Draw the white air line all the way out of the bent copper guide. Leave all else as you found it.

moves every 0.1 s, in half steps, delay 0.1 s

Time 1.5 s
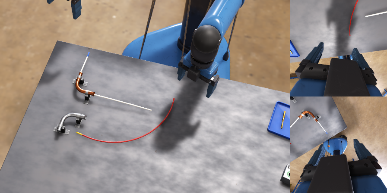C558 R450787505500600500418500557094e487752571 L553812453500600500418500558094e587762525

hold
B502499500
B508498500
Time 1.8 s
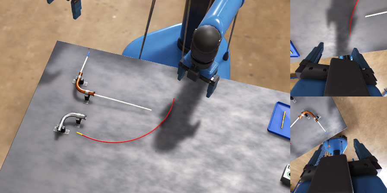C558 R449787505500600500418500557094e487752571 L553812453500600500418500558094e587762525

B516496500
L497502497 B522495500
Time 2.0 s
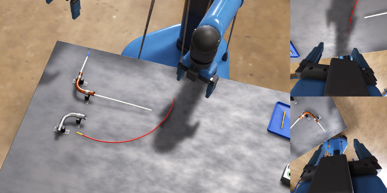C558 R447786502500600500418500557094e485752569 L550812450500600500418500558094e584762523

B526493500
B527493500
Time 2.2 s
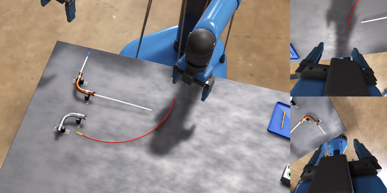C558 R443787499500600500418500557094e480752565 L546812447500600500418500558094e580762519

B526493500
B522494499
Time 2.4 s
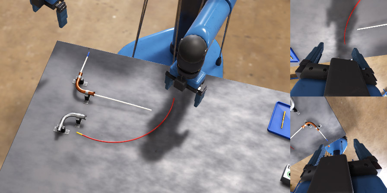C558 R436788493500600500418500557094e475752561 L540813441500600500418500558094e575762515

B516496500
B508498500
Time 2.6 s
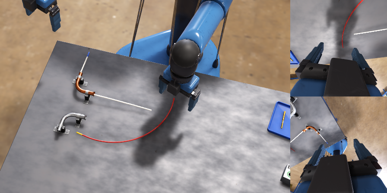C558 R434787492500600500418500557094e472752558 L538813440500600500418500558094e572762512

hold
hold
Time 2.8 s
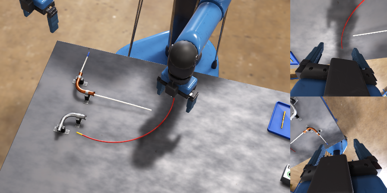C558 R434787492500600500418500557094e472752558 L537813440500600500418500558094e572762512

hold
hold
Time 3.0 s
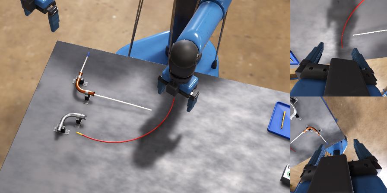C558 R435787492500600500418500557094e472752558 L538812440500600500418500558094e572762512

hold
hold
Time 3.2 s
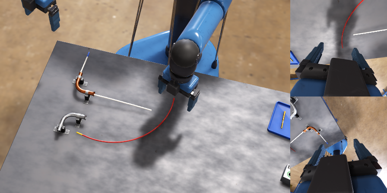C558 R434787492500600500418500557094e472752558 L538812440500600500418500558094e572762512

hold
hold
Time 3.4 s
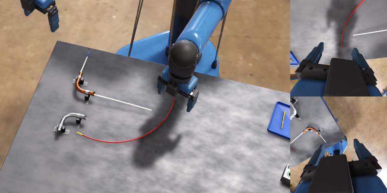C558 R434787492500600500418500557094e472752558 L537813440500600500418500558094e572762512

hold
L487500505500510500460
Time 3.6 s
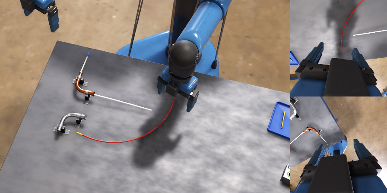C558 R434787492500600500418500557094e472752558 L537812440500600500419500558094e572762512

L466502507500522500460
L438504512500540500460
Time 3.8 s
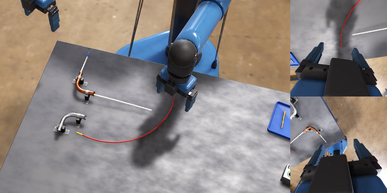C558 R434787492500600500418500557094e472752558 L534813441500600500423500564094e570761512

L415506519500558500500
L403510521500566500460
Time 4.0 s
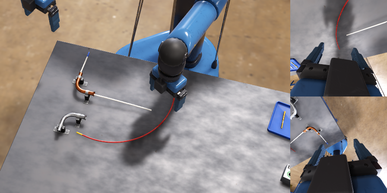C558 R434787492500600500418500557094e472752558 L525814443500600500439500579077e567760510

L399512523500568500460
L399512523501570502473
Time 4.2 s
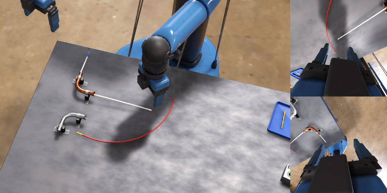C558 R434787492500600500418500557094e472752558 L511815446501600500468500595041e562759509

L401514522501568502500
L409518519499564503500
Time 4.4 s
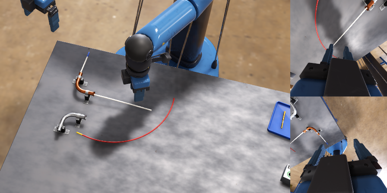C558 R434787492500600500418500557094e472752558 L503817448501600500488500599035e556756507

L419522517498558501500
L443520514500542500500
